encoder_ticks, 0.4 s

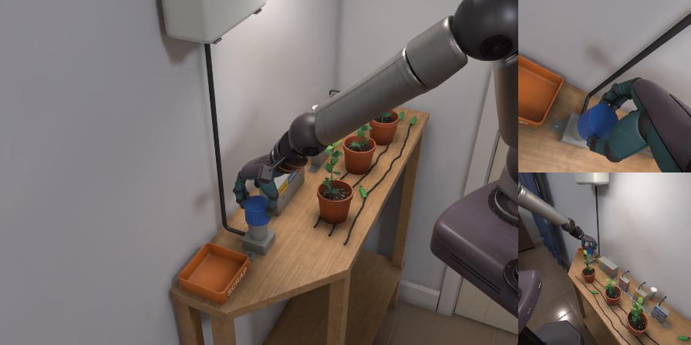R joints -82 34 -36 107 -5 13 40, 406 383 110, 0 0 -100, 93 36 0, 43, tips 19 19 124, 24 78 125, 5 76 125, -10 41 57, -21 40 52. Torso joints 688. Camera -360 847 851, 69 -42 -59, -54 -84 -4
1120,2431,1640,3271,1986,2194,2500,43,19,19,124,24,78,125,5,76,125,-10,41,57,-21,40,52,688

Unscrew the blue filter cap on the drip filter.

1559,2371,2090,3286,2013,2118,2055,28,18,62,107,22,54,119,6,57,119,-10,41,57,-22,42,51,687
